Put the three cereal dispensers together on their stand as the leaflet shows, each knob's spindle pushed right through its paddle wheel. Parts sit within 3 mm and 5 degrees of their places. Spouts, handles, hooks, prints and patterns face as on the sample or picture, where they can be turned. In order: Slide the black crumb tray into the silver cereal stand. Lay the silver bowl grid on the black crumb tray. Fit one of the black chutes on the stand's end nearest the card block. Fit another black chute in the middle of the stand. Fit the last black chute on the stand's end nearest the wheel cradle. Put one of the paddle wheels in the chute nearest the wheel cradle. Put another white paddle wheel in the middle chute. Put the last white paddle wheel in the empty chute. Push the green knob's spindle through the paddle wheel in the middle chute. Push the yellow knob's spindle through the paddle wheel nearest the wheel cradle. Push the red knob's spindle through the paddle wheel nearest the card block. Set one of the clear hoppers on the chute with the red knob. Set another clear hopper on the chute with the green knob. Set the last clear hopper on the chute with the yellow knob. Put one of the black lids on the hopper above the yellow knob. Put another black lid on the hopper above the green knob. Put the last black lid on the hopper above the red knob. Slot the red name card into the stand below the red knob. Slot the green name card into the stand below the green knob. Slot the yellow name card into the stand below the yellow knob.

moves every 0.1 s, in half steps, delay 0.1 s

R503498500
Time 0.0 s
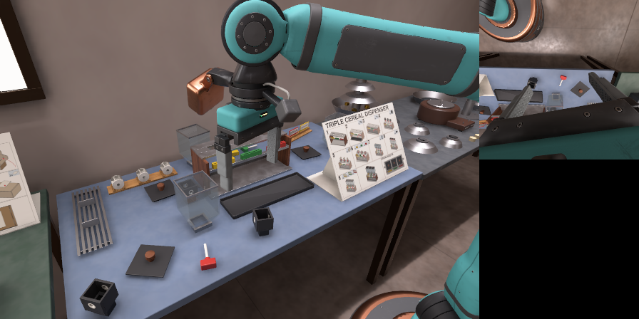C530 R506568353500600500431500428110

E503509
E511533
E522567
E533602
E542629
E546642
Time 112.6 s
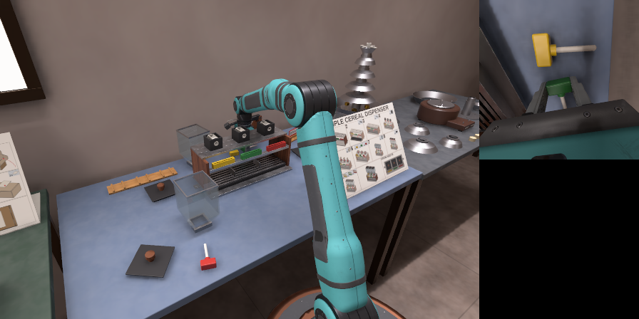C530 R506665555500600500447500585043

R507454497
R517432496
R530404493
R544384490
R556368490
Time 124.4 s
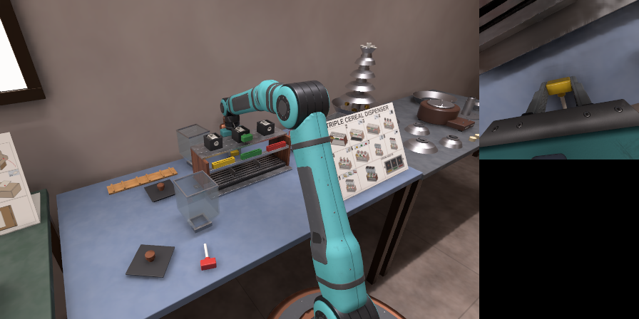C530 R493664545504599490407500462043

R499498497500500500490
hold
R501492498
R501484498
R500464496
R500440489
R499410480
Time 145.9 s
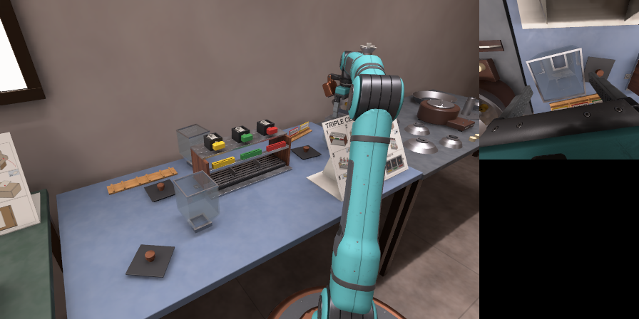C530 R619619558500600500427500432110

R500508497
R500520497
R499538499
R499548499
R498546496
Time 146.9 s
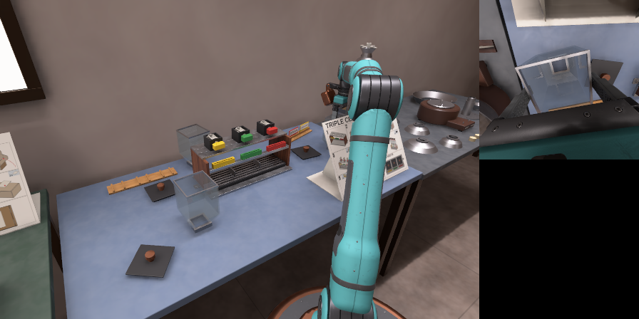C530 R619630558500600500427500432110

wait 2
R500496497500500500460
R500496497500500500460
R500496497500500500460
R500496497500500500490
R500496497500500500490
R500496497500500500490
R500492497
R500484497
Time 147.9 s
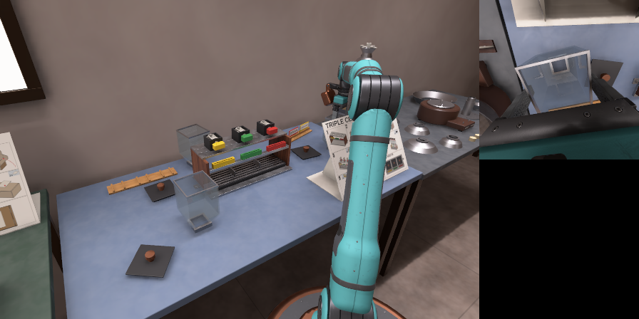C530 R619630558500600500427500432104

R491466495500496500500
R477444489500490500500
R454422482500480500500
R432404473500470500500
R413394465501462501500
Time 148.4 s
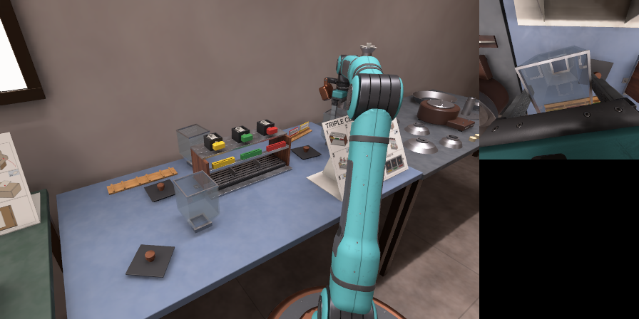C530 R615621556500600500432500427104

R398388460501456501500
R388386455501454502500
R386388455500452500500
R386388456500450500500
R385388455500450500500
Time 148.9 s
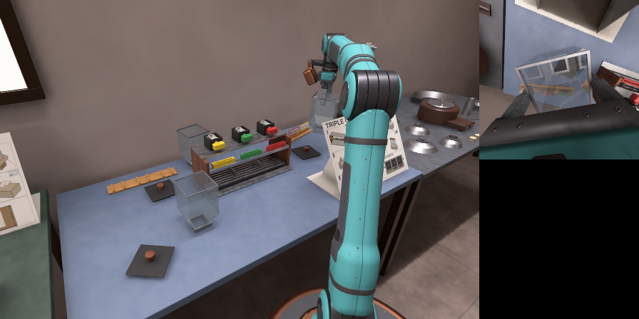C530 R593598548500600500458500409104

R381396454500448500500
R377406452500448500500
R370420450500444500500
R361436446500440502500
R355448444500438502500
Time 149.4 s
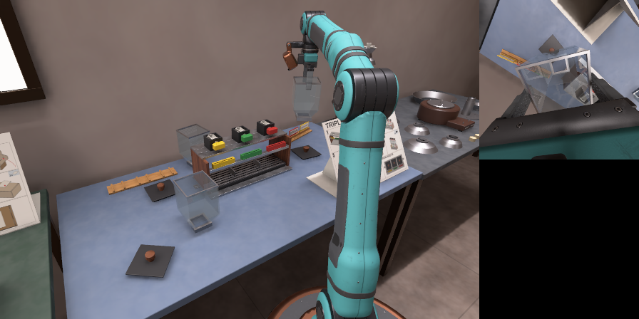C530 R568579539501600500496500400104

R352456442500436502500
R355462444500438500500
R361470447498440500500
R382484454500450500500
R408502465499462502500
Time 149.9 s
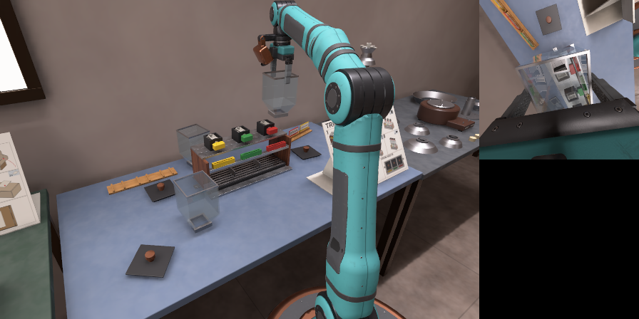C530 R538571528501600500539500408104

R440518476499474502500
R469524486
R488520493
hold
R499502497
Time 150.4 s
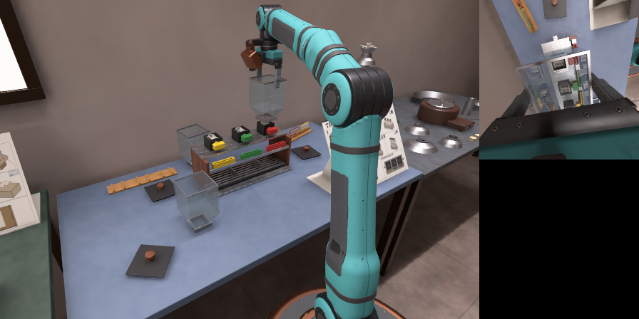C530 R528575524500600499553500415104

hold
hold
hold
R500498496
R500500496
R500508496503500499500
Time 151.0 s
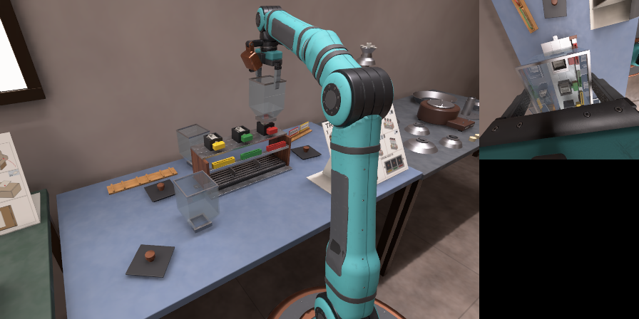C530 R528576524500600499553500415104

R500514496
R500518496
R500520496
R499516497
R499512497
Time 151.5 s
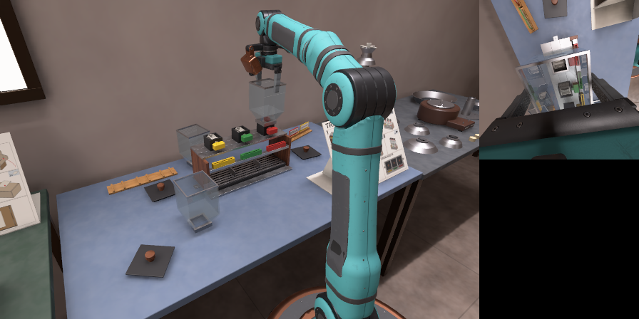C530 R528579524500600500553500415104

hold
hold
hold
R499500497500500500510
hold
hold
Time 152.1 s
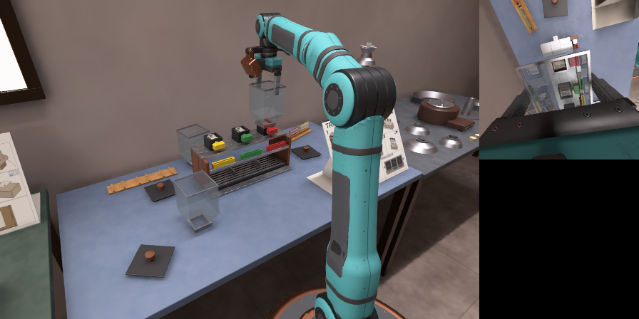C530 R528581524500600500553500415108

hold
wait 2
R502488497
R502476497
R499452497
R495432497
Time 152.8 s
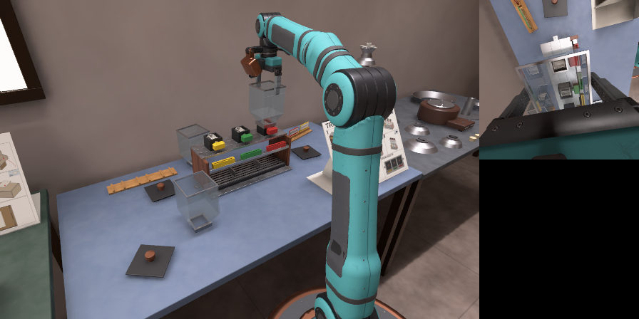C530 R528580524500600500553500415110

R480418497
R462418497500496500500
R428434498500492500500
R397454499500488500500
R370474499500484500500
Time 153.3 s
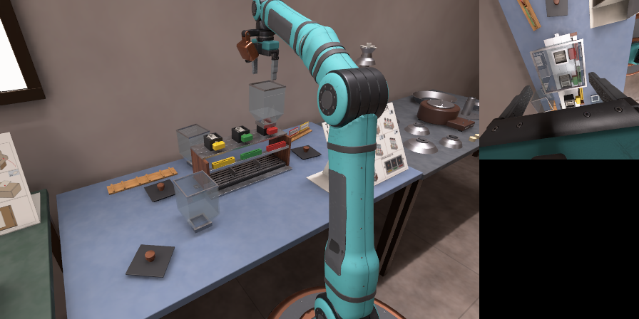C530 R523566524500600500554500416110

R356490500500484500500
R355510498500484500500
R361530499500486500500
R376558497
R390582499500494503500
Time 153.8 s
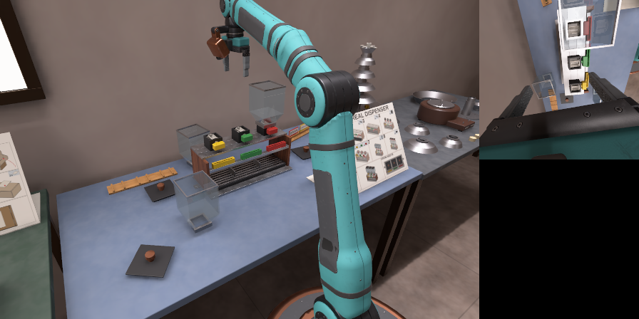C530 R494565525501600500563500422110

R400604498
R408616498
R409624499
R412624498
R412624498500500500500
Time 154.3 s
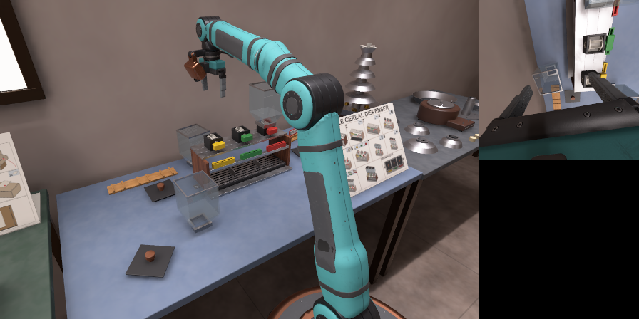C530 R473586525500600500565500424110

R413622497
R418616498
R428602499
R444578497
R460554497
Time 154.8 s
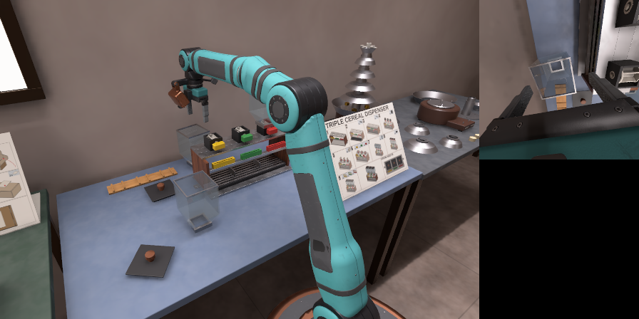C530 R455611525501600500565500424110

R479528497
hold
hold
hold
R501508498
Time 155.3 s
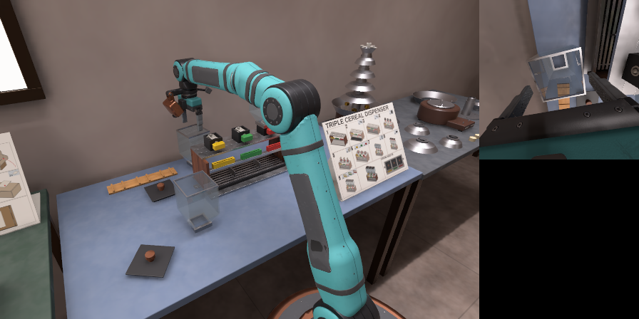C530 R450619525500600500565500424110

R501522498
R501540498
R500550500
R501548498
R501536498
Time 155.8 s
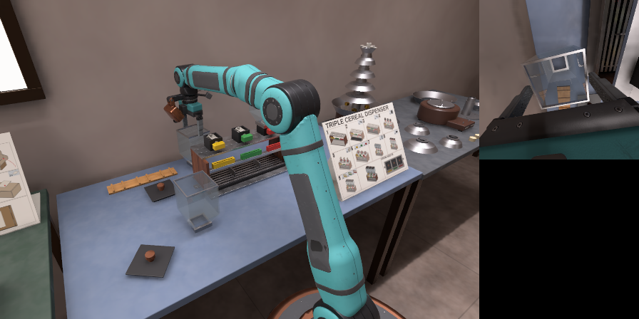C530 R450626525500600500565500424110

hold
R500506497
hold
hold
R501498498500500500460
R501496498500500500460
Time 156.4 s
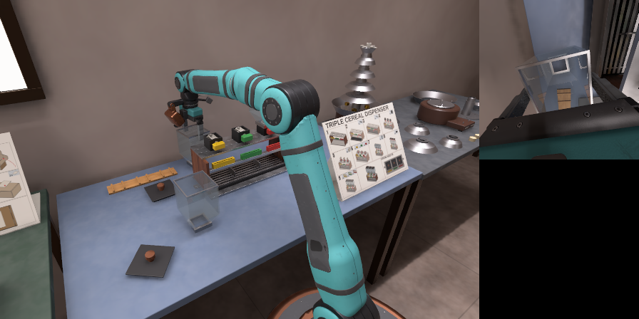C530 R450630525500600500565500424110

R501496498500500500460
R501496498500500500490
R500498497500500500490
R500498497500500500490
R500492497
R501484498
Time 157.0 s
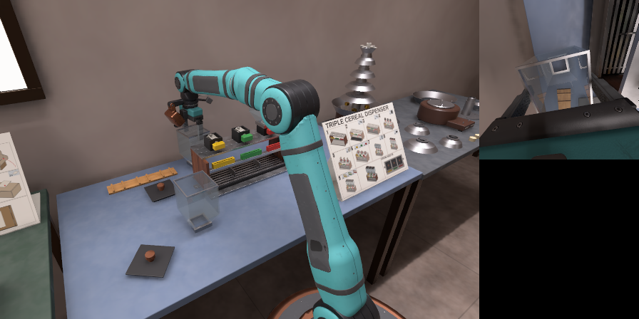C530 R450630525500600500565500424104

R505462497
R514436493
R529406488502502501500
R543380484
R557360480502504501500
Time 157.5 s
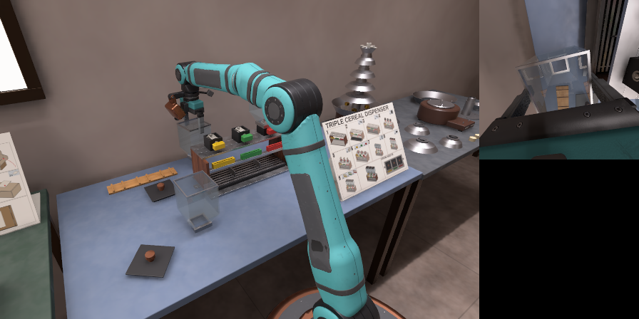C530 R452619524500600500565500424104

R563350478500506500500
R567350476
R567348475501506498500
R570354474501506498500
R574358472500508500500
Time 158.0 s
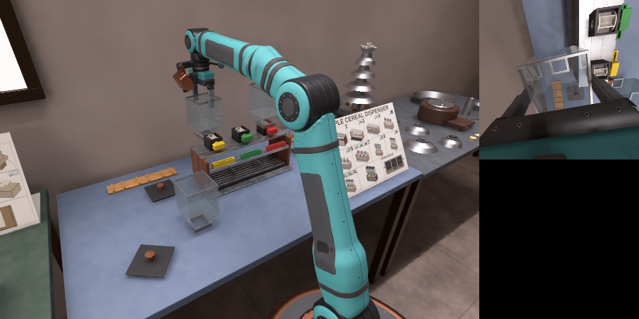C530 R466589520500600500562500422104

R586378468500508500500
R601406464500510500500
R617442457501510498500
R626476453500510500500
R616504457500510500500
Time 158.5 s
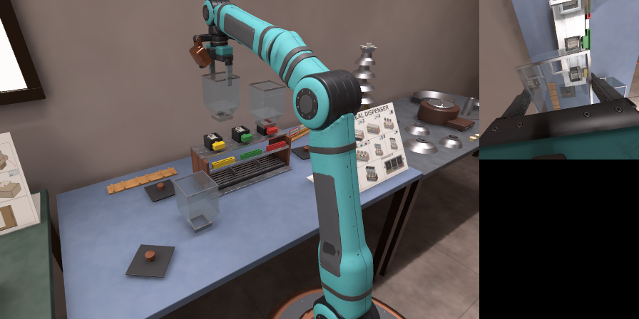C530 R485569513500600500557500418104

R594524465500508500500
R561534476
R532532487
R511522493
R502510497
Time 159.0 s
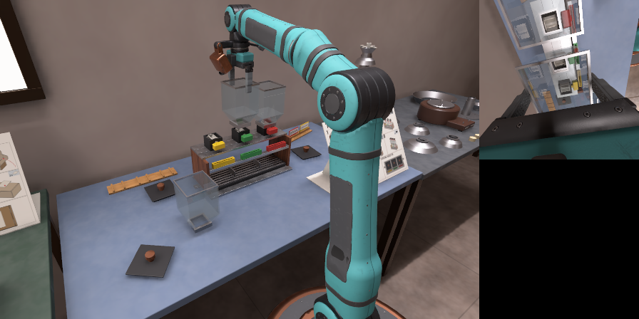C530 R501574508500600500553500415104

hold
hold
hold
R500498496
R500502496500502500500
R500508496
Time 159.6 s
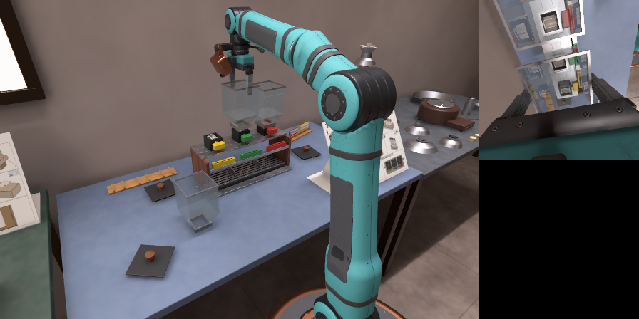C530 R501576508500600500553500415104

R498514496
R498518496
R499520497
R499516497
R500512496
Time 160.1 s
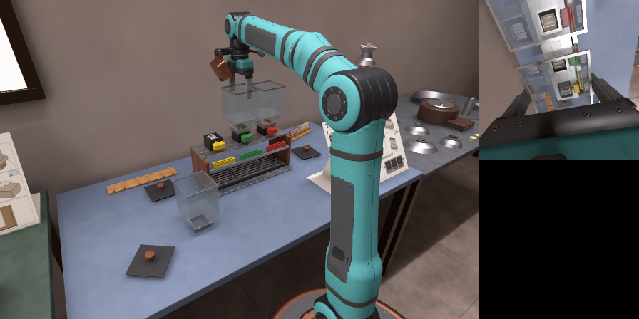C530 R501580508500600500552500415104

hold
hold
hold
hold
R501500498500500500510
hold
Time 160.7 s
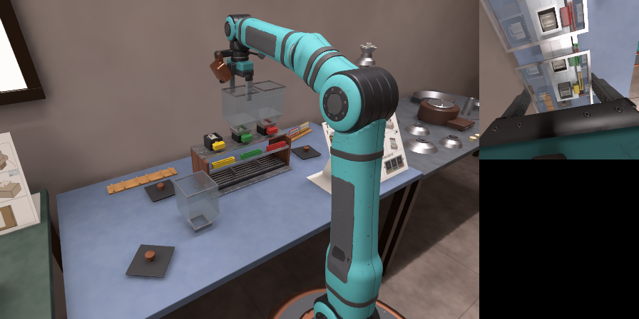C530 R501581507500600500552500415104

hold
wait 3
R499488497
R499474497
R499448497
R498426492
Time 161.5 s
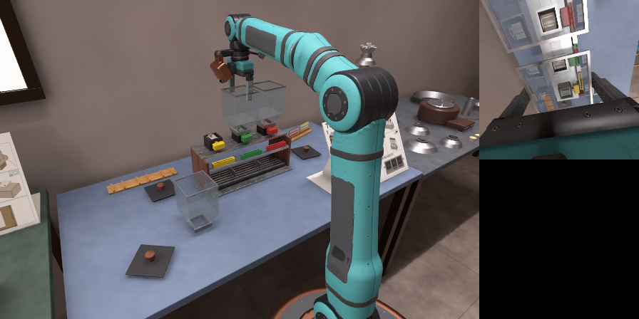C530 R501581508500600500552500415110

R490414475
R481416451
R465434415
R454456387500498500500
R443478364
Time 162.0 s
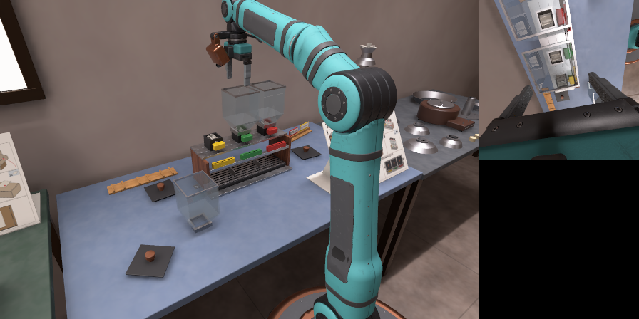C530 R498565502500600500552500415110

R440492354500496500500
R439508353
R440526358
R445554370
R451580383499498502500
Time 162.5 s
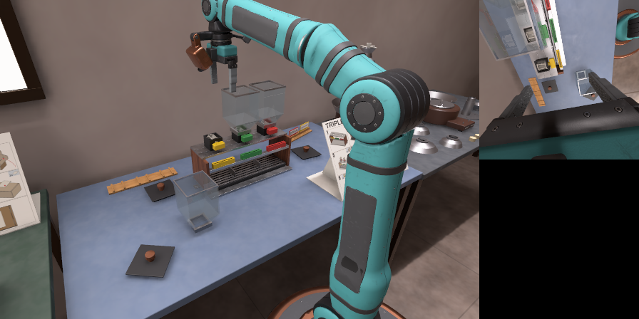C530 R486564473501600501554500416110

R457604394
R459618402
R461624403
R460626404
R460628404
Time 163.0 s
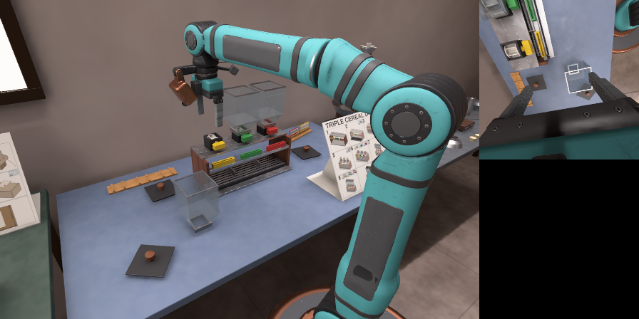C530 R476585451501600500555500416110

R462626405
R465620410
R469606420
R474584438
R482558455
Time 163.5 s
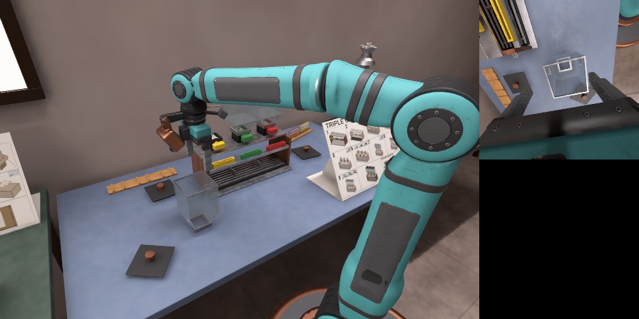C530 R468611432501600500555500416110

R490532475
hold
hold
hold
hold
hold
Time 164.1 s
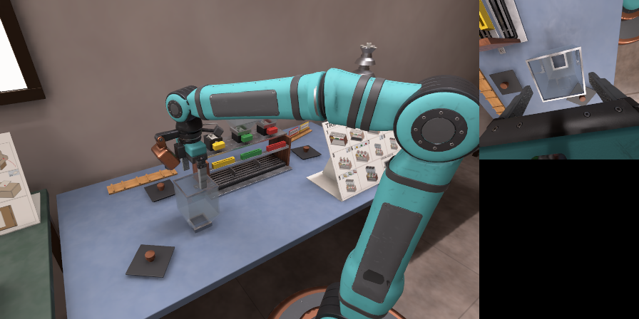C530 R466619426500600500555500416110

hold
R503498499
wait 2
R502508501
R502520501
R503540502
R503550502
R503548499
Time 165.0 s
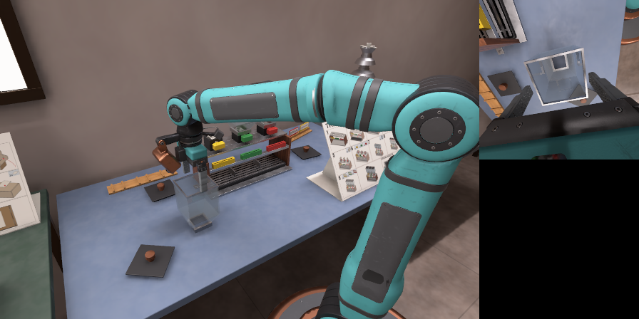C530 R466623426500600500555500416110

R501536498
R501520498
hold
hold
hold
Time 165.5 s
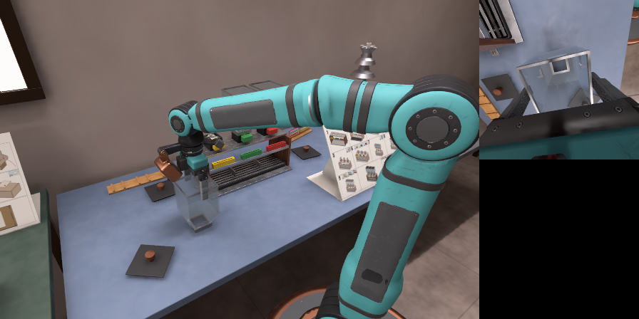C530 R466629426500600500555500416110

R503498499500500500460
R503498499500500500460
R503498499500500500460
R503498499500500500490
R501498498500500500490
R501498498500500500490
hold
R502490501
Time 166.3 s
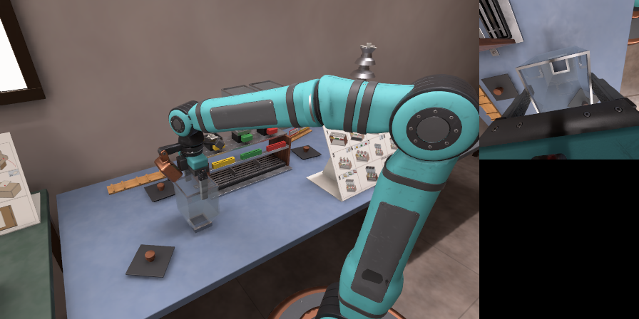C530 R466629426500600500555500416104

R502480501
R503458509
R504436519
R506410538
R508390553
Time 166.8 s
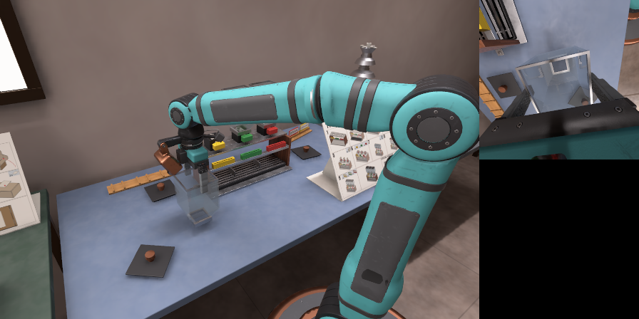C530 R466623428500600500555500416104

R511378567501502498500
R513372575
R514370581
R515368584
R514370585
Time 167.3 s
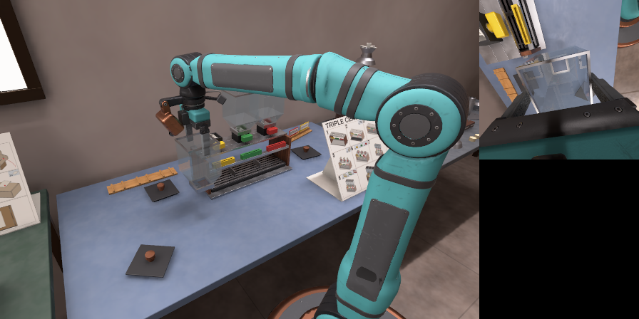C530 R468598443501600500554500416104

R515376588
R514392597500502500500
R516410608
R518432623
R521452632
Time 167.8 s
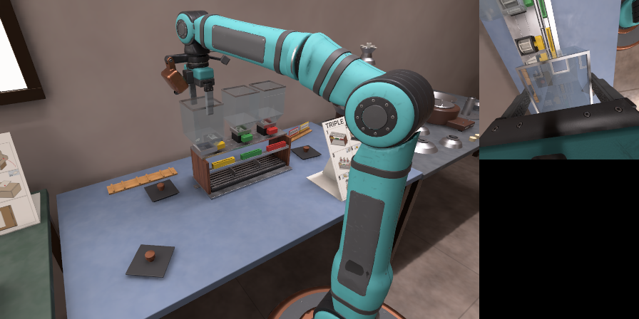C530 R471575463500600499554499416104

R521474632502502501500
R518490621
R516506595
R513518567
R507524535501500498500
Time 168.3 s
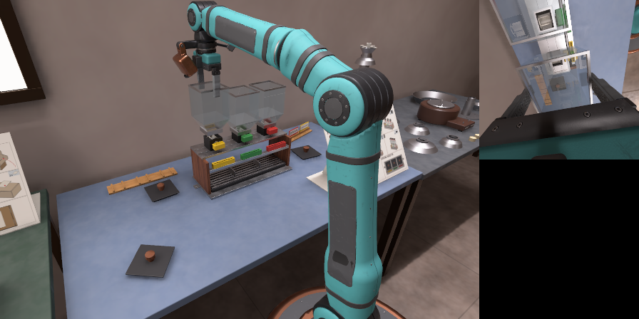C530 R474571488500600500553500415104

R503522514
R499514502
hold
hold
hold
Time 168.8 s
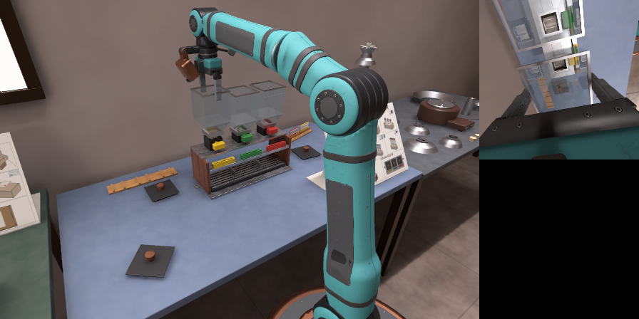C530 R475575492501600500553500415104

hold
hold
R502496497
R500496496
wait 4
R501500498
R501502498
R502510497502502501500
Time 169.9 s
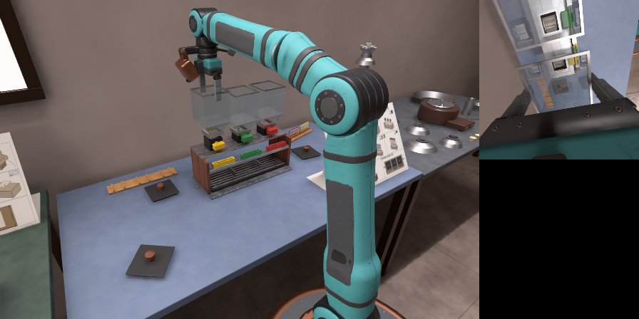C530 R475576491501600500553500415104

R502514497
R502518497
R501520498
R501518498499500502500
R501512498
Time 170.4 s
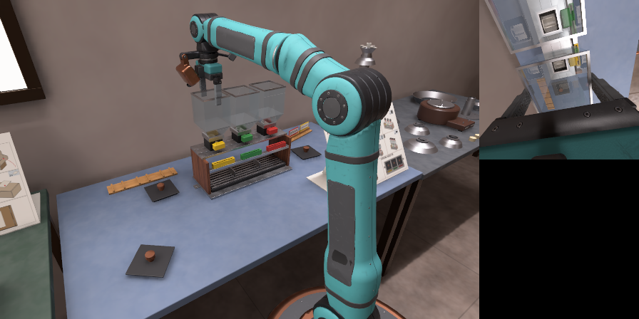C530 R475579491500600501552501415104

R501504498
hold
hold
R501502498500500500510
hold
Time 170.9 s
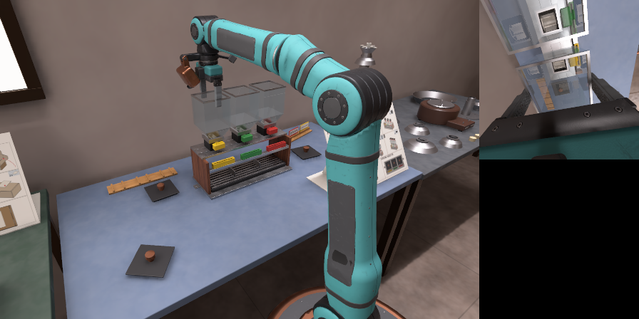C530 R475581491500600500552500415106

hold
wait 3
R501488498
R501474498
R501448498
R500424496
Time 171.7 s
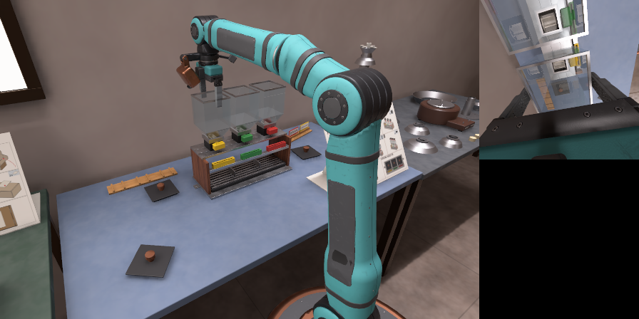C530 R475580491500600500552500415110

R496408484500494500500
R489404465500488500500
R477418434500478500500
R467440404500468500500
R456464377500456500500
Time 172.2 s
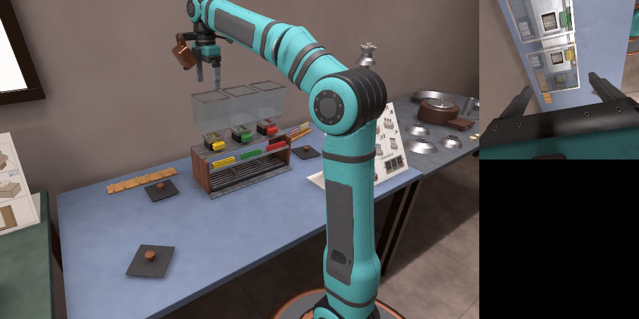C530 R473564487500600500557500418110

R450484358500450500500
R446494349500446500500
R445500347500446500500
R446508352498448501500
R448522358497454500500
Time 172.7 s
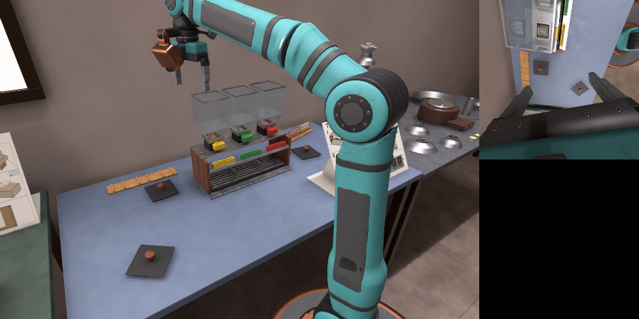C530 R463559459500600501581501442110

R455548371497464499500
R459574386498476501500
R466604401498486501500
R471622413
R473634418
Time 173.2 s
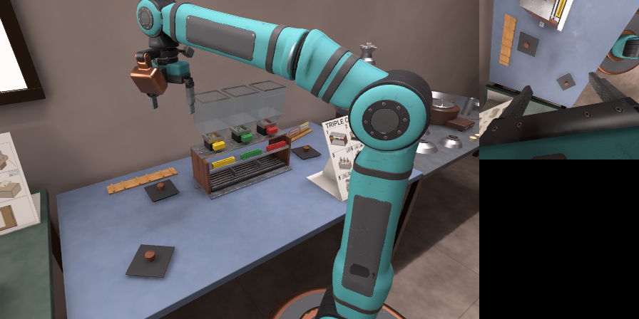C530 R453570433500600500593500464110

R472638421
R472638421
R474636420
R475636422
R475636422
